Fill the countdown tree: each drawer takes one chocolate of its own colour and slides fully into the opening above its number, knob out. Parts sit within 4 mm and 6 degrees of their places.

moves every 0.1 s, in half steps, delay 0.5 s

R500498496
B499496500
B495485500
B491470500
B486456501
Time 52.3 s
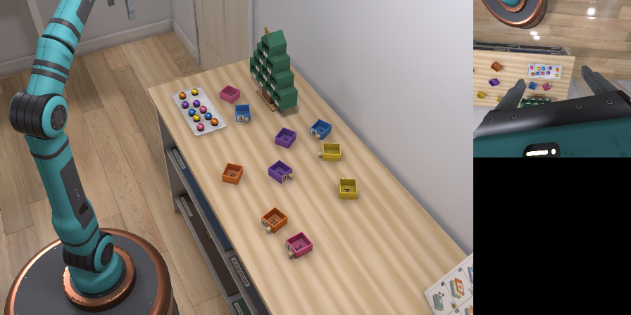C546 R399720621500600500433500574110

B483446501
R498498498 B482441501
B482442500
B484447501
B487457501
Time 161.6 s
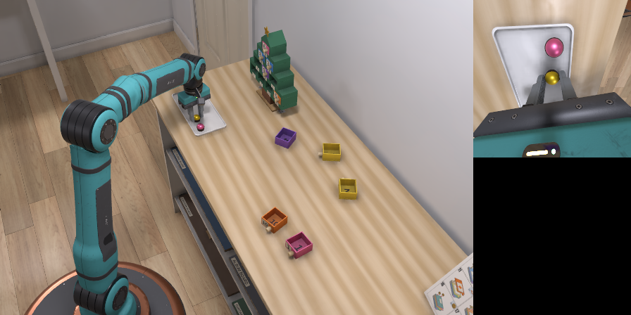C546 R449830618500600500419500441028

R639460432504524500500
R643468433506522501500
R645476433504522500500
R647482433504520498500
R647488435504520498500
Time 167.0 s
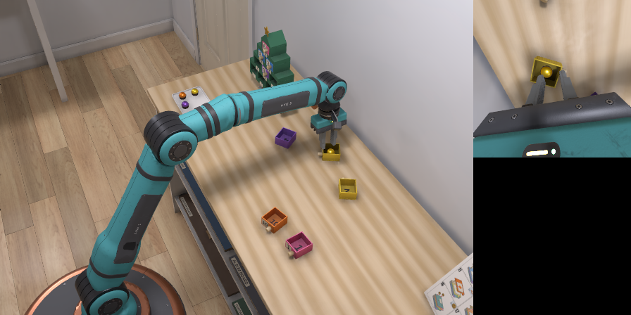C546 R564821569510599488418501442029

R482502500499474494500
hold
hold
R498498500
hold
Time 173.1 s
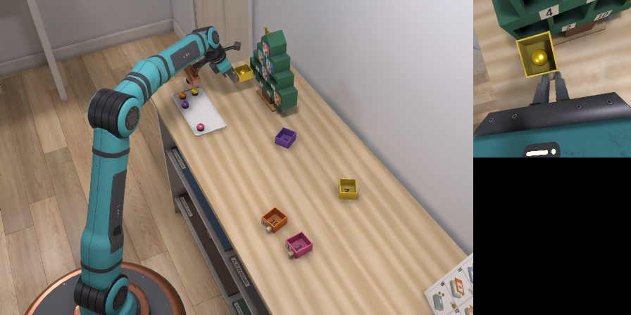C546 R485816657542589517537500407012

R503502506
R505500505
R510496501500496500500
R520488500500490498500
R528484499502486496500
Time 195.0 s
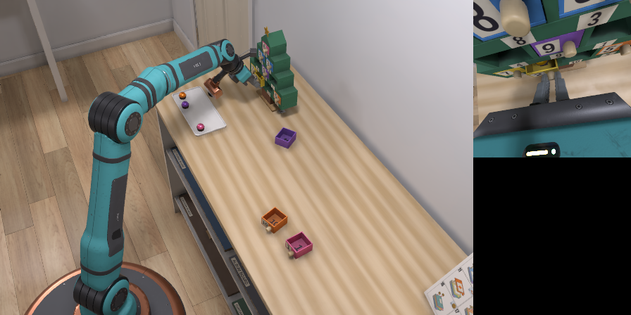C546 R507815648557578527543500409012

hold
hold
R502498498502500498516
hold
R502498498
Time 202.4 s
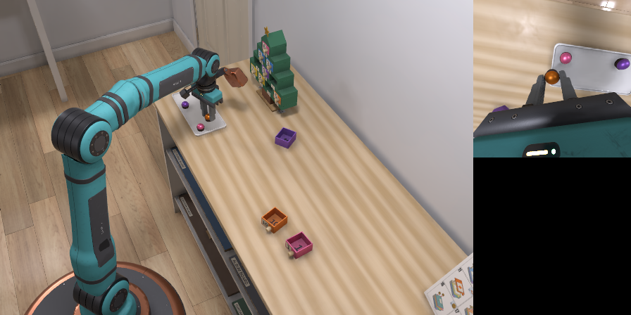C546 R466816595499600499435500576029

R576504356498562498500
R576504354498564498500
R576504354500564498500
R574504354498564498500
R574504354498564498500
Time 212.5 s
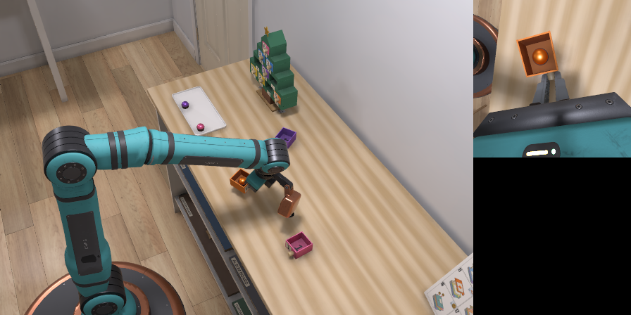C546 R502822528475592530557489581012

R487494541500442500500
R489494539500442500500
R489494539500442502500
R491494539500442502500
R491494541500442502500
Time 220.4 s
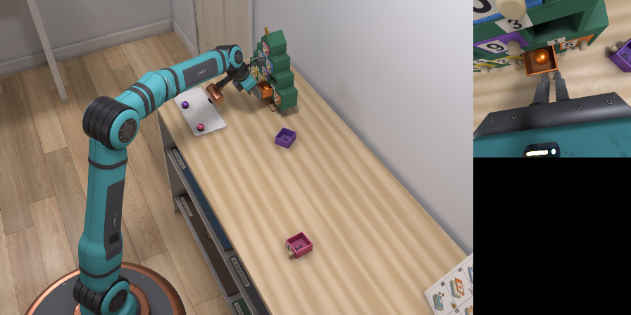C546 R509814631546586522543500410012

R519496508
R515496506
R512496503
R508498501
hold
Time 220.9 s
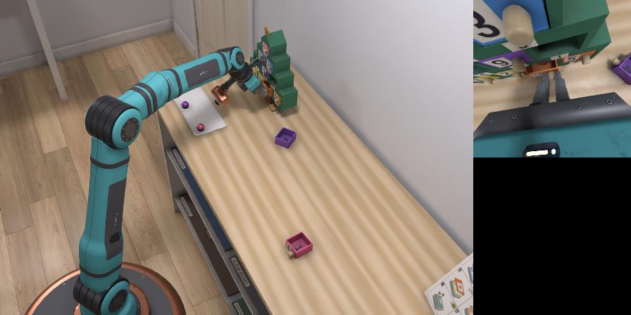C546 R514815634554581525543499410012

hold
hold
R500498498500500500516
hold
hold
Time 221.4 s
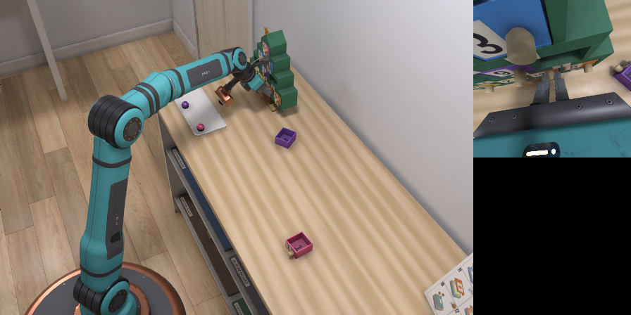C546 R517814635555580526543500410012

hold
R493496491
R478494485
R451494472498508504500
R422496458497520508500
R400504446494544517512
R387512436495572528500
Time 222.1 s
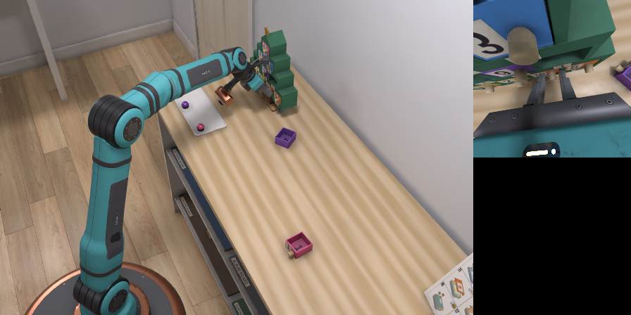C546 R517814635555580526543500410027

R377516433495596540500
R373518432500610546500
R369518434508616547500
R367516437517618546500
R366516441525616541500
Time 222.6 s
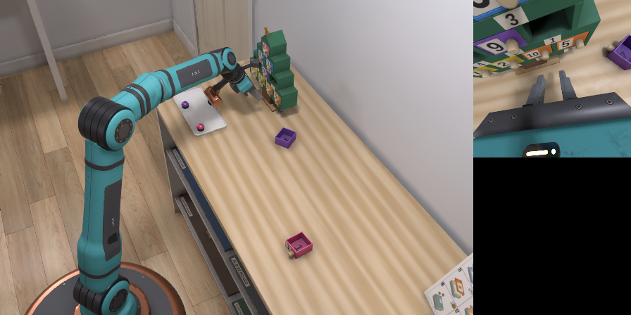C546 R502815628553584515527500404040

R372514446530612536500
R391510454529594528500
R417506468522568519500
R450504480513538512500
R475502489505518505500
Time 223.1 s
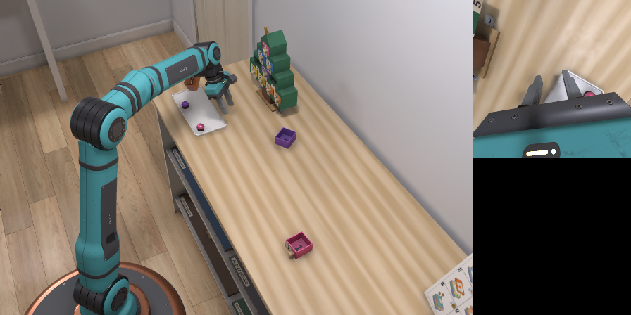C546 R474819614521597488445502417040

hold
R498498498
hold
hold
R500514498
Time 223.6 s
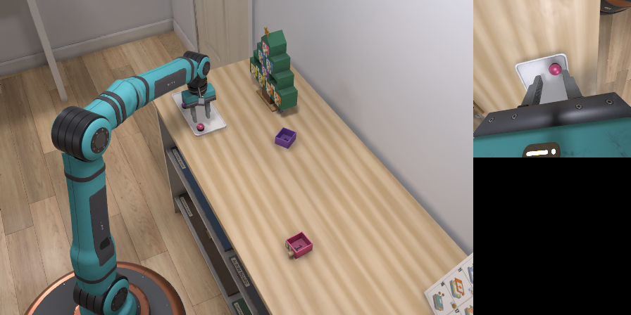C546 R454822606501600499408500460040

R500530498502498500500
R500542498
R500538498
R500528498
R500518498
R500508498
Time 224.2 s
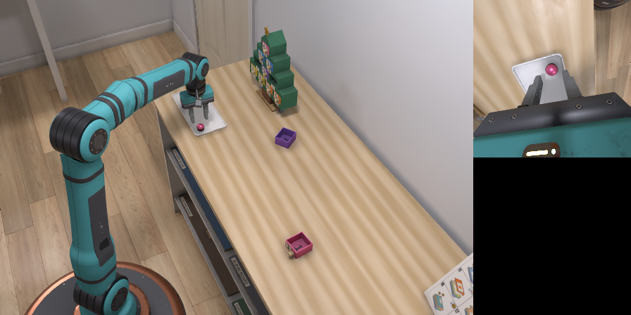C546 R453823606500600499408500462040

hold
hold
R500496498500500500497
hold
R500496498500500500497
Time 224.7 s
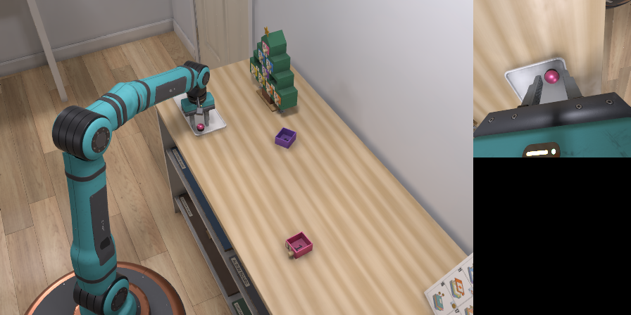C546 R453831606500600500408500461040

hold
R498498498500500500497
hold
R500498498500500500497
hold
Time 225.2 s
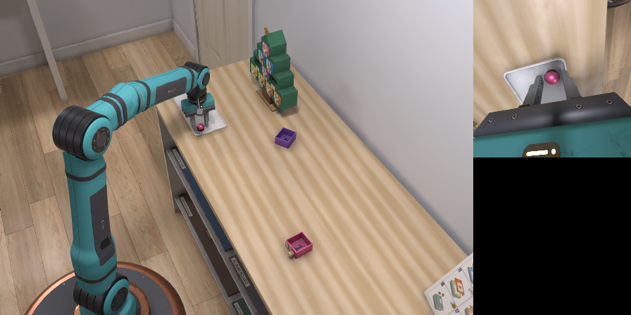C546 R454831606500600500408500461034

R500496498500500500497
hold
hold
R503482494502502500500
R506468487502508500500
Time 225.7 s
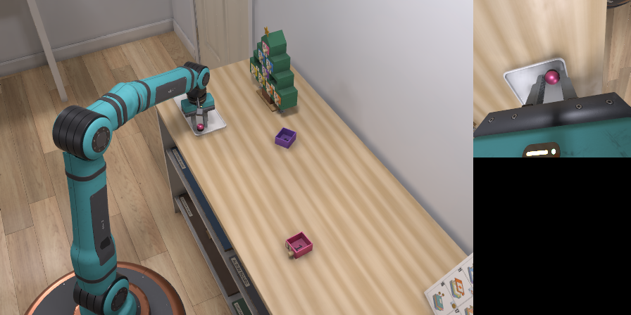C546 R453831606500600500408500461029

R523454460502522500500
R541452430500540500500
R563460397500562500500
R575468376500578500500
R581478365500586500500
R583484363498588500500
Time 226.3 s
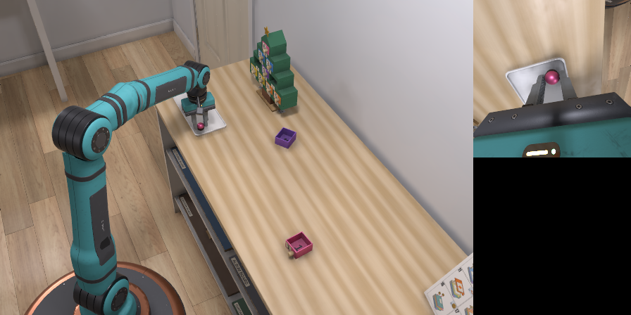C546 R454828605500600500407500463029

R583488363498588500500
R583492363498588500500
R583492363498588498500
R583494361498588498500
R583496363498588498500
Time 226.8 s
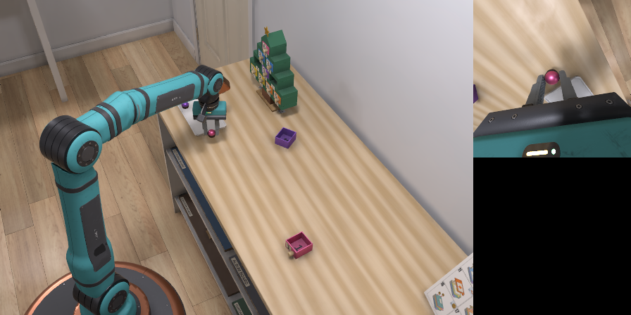C546 R469820581500600501401499515029

R583498363498588500500
R583500363498588500500
R583500363498586500500
R583500363498586500500
R583502363496588500500
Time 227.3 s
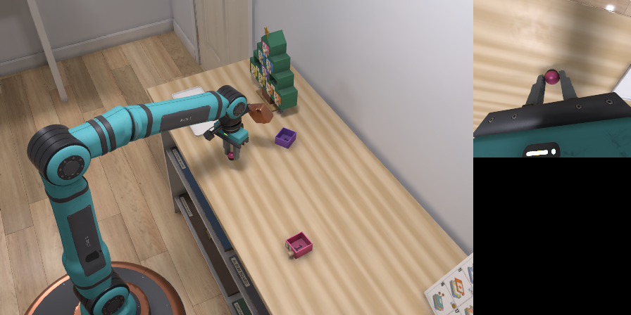C546 R488819550500600501434499575029

R585504363496588500500
R585502363496588500500
R583502363498588498500
R581504365498588500500
R578504370498584500500
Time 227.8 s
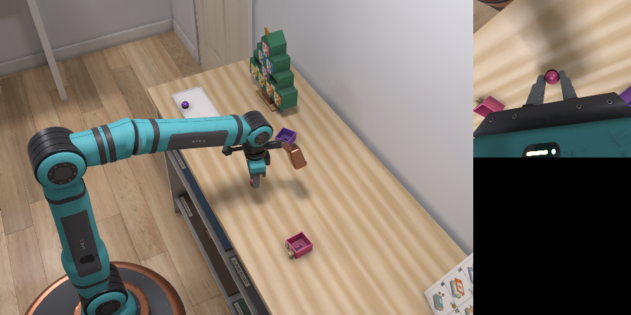C546 R506819520499600502496498600029

R571502382496576500500
R555502410496558500500
R536500440496538500500
R518500470498518500500
hold
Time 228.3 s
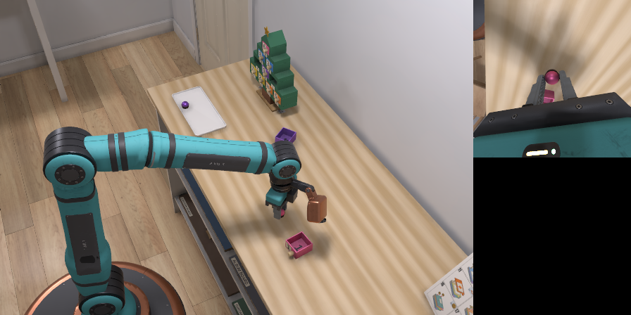C546 R525820490500600502561499579029

hold
R498498500
hold
hold
hold
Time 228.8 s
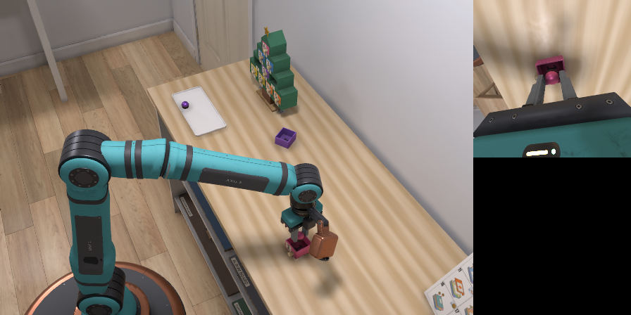C546 R535821474499600500585500553029

hold
R496498502
hold
hold
R498496502
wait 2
R498514500500502498500
R496532500
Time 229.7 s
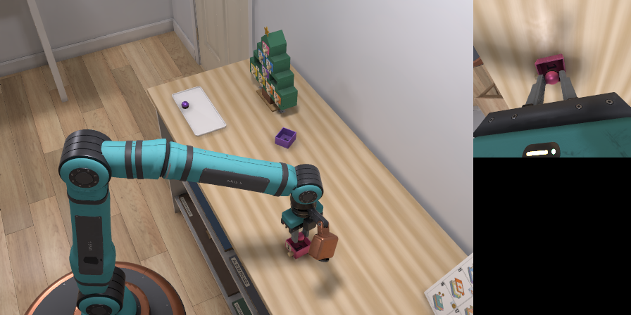C546 R535821474500600500585500553029

R496544500
R496544500
R498534500
R498524500
R498512500
R496506500500500500504
hold
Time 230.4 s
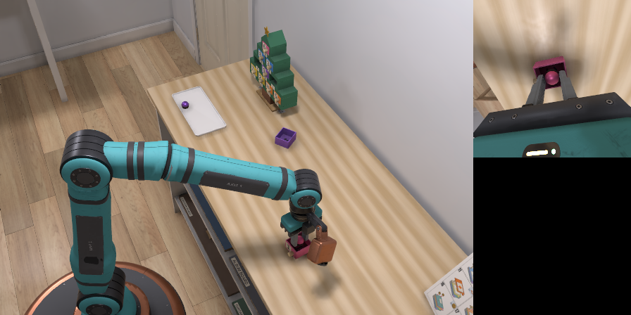C546 R535828474500600500585500553029

hold
hold
hold
hold
hold
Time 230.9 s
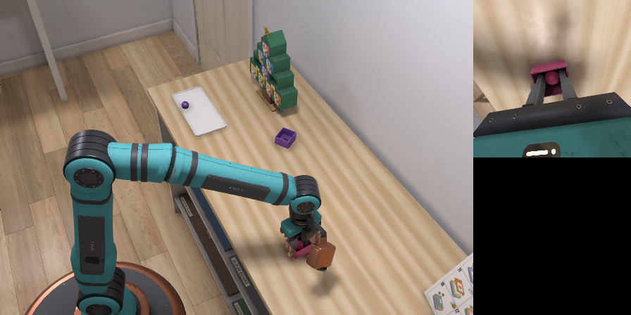C546 R535831474500600500585500553029

R498480500
R498464500500502500500
R496450500502508500500
R494452497504520502497
R489460493510546503500
R481472488515574506500
R476482485524600505500
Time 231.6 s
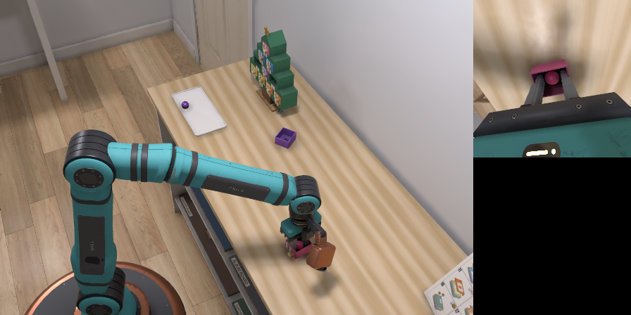C546 R535830474500600500585500553033

R476488485528612501500
R478494483529618495500
R480496481527618491497
R481500477526616489500
R483502476522606487500
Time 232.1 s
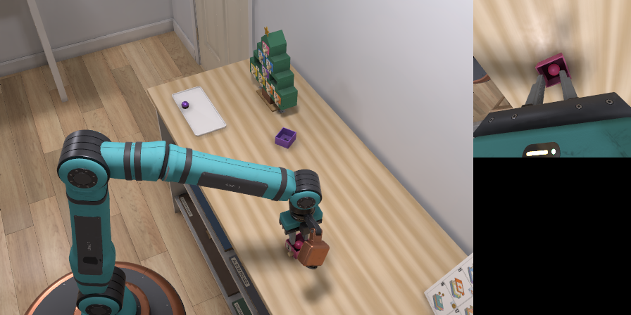C546 R533822472499600507597499522030

R483502476514580488500
R482502480507552491500
R486500486503526494500
R493500493
hold
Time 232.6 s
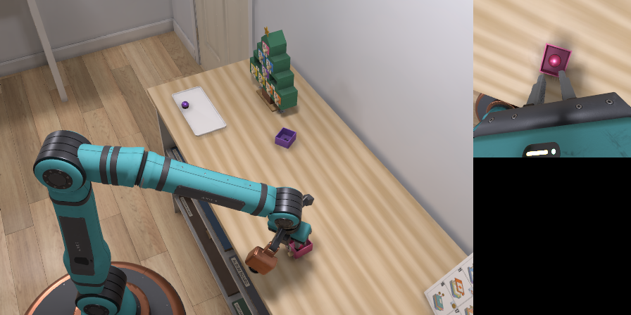C546 R528821468519596522577500436027

hold
hold
R500514502500500500500
R504532502
R505546505
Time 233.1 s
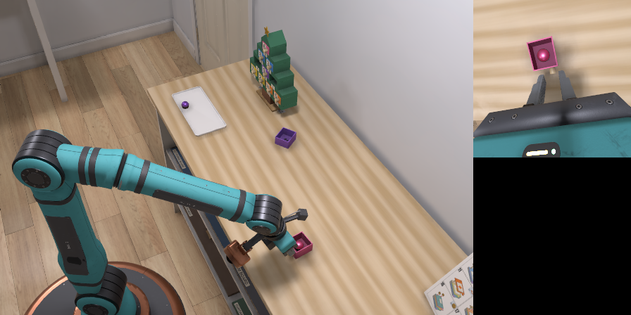C546 R526822465531593519553500415027

R505544505
R503534504
R502522502
R500508500
R498502500
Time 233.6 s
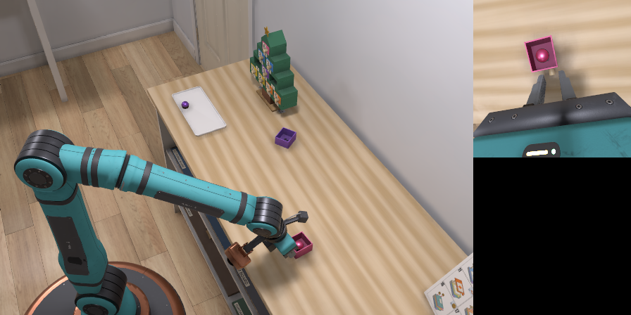C546 R527827465531593519553500415027

hold
R498498500500500500473
hold
hold
hold
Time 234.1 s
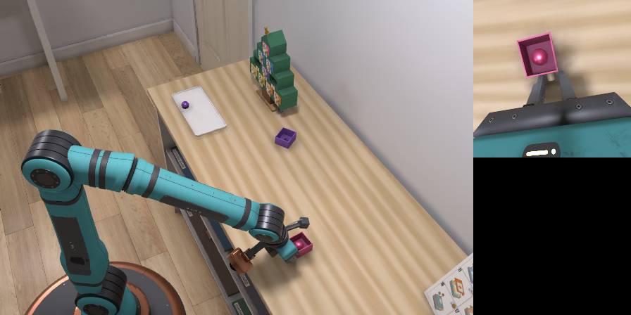C546 R528832466531593519553500415027

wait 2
R498488502500498500500
R495480505498494500500
R494472519495482495500
R492472531493468493500
R489474541489456489500
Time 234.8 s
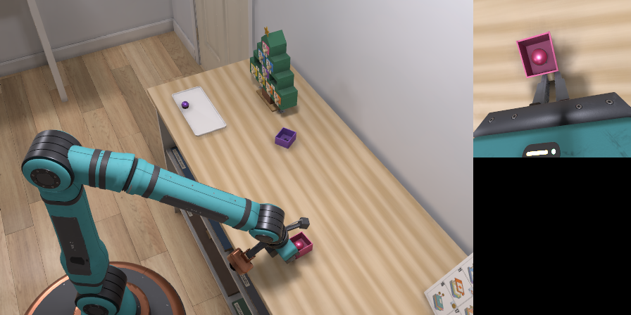C546 R528832466531593519553500415012

R488478545489450489500
R486482547493448491500
R486484547498448496500
R486486547502446498500
R484486548502446498500
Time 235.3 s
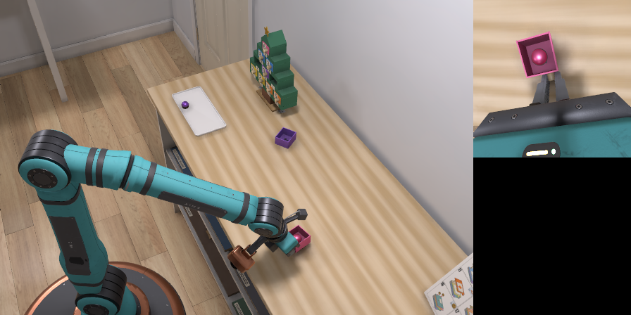C546 R527828470530593520566494425012

R484486550502444498500
R482484550502444500500
R482486550502442500500
R482486552502440500500
R482486552502440498500
